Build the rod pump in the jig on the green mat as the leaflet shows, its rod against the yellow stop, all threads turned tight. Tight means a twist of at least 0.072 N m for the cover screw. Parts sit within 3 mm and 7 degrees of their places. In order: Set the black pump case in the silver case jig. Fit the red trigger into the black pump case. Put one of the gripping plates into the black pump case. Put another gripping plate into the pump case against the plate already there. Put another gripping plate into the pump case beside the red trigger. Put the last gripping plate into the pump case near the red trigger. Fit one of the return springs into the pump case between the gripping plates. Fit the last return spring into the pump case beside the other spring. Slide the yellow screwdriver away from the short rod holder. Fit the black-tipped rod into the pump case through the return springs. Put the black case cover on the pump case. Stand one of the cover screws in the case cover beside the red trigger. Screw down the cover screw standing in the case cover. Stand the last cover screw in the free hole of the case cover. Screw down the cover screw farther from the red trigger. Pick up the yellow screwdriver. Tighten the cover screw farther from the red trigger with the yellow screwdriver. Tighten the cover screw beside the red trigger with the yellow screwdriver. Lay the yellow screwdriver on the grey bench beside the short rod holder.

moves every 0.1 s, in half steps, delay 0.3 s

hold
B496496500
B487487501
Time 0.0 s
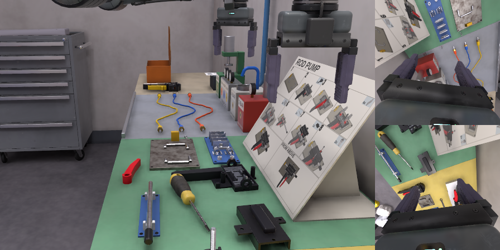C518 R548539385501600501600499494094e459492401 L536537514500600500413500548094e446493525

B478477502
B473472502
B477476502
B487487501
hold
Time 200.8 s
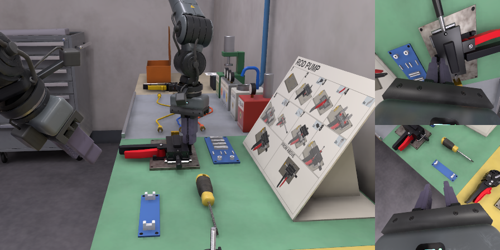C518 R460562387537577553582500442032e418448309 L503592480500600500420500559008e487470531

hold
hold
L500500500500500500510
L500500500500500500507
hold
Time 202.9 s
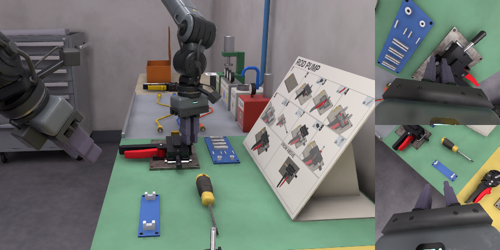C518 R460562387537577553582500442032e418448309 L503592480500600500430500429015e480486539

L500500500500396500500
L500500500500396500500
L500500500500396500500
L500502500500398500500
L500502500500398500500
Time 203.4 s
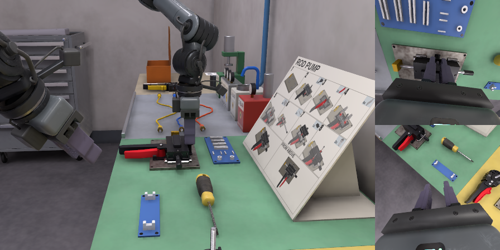C518 R460562387537577553582500442032e418448309 L503592480500600500522500402015e475494541

L500500500500396500500
L500500500500396500500
L500500497500396500500e496506496
L500500497500396500500e501498496
L501500499500396500500e501496499
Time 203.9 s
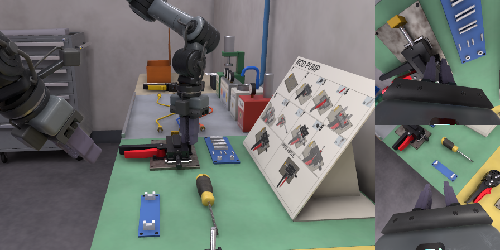C518 R460562387537577553582500442032e418448309 L503592480500600500594500465015e469501541

L499500501499396501500
L500500500500396500500e500502500
L499502501500396500500e504498498
L501500499500398500500e503498500
L500500500500396500500e503498500
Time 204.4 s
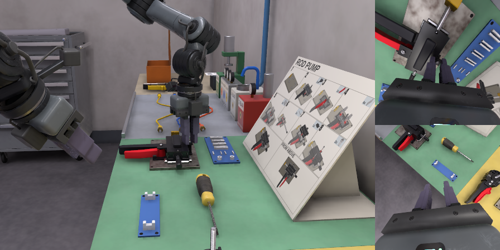C518 R460562387537577553582500443032e418448309 L503592480500600500580500560015e469502541

L500500500500396500500e500500500
L500500500500396500500
L500500500500398500500
L499500499500428500500
L500500500500470500500
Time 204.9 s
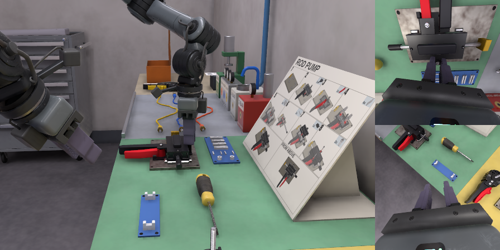C518 R460562387537577553582500442032e418448309 L503592480500600500494500600015e469502541

hold
hold
L499500501500502500485
hold
L500500500500500500500
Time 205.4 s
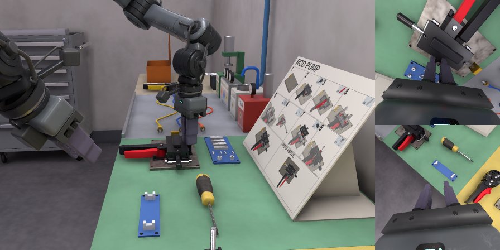C518 R460562387537577553582500442032e418448309 L503592480500600500453500588015e467505540

hold
hold
L500500500500532500500
L500500500500574500500
L500500500500598500500e520474505
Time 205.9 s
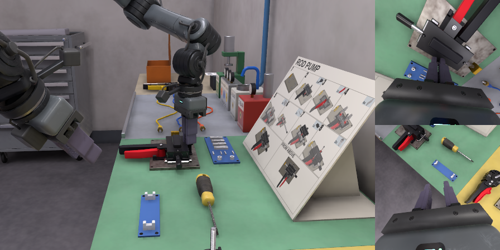C518 R460562387537577553582500442032e418448309 L503592480500600500454500589008e467505540

L500500500500604500500
L501500499500602500500
L501500499500602500500
L501500499500604500500e520472499
L501500499500604500500
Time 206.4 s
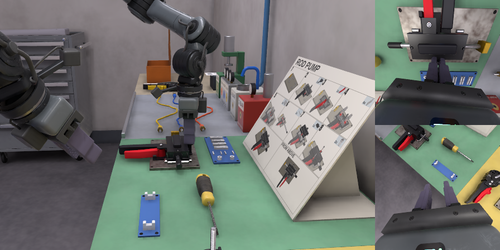C518 R460562387537577553582500442032e418448309 L503592480500600500528500596008e471499541

L500500497500604500500
L499500499500604500500
L499500499500604500500e521468495
L499500499500604500500
L499500499500604500500
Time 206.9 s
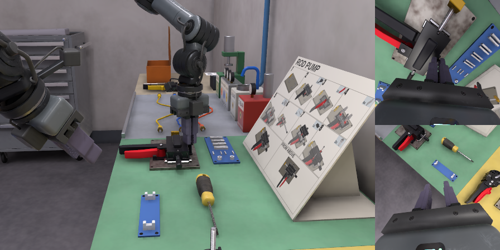C518 R460562387537577553582500442032e418448309 L503592480500600500596500529008e476492541

L499500499500604500500
L499500499500604500500
L499500499500602500500e519466485
L499500499500602500500
L499500499500604500500
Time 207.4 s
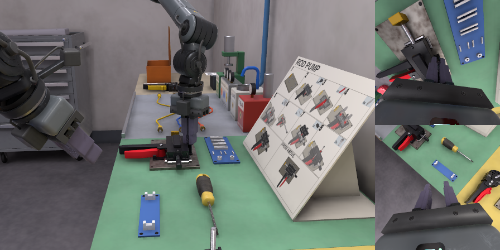C518 R460562387537577553582500442032e418448309 L503592480500600500576500436008e481484538

L499500499500604500500
L499500499500604500500
L499500499500604500500e510478487
L497500500500602500500e503492497
L497500500500604500500e501498499
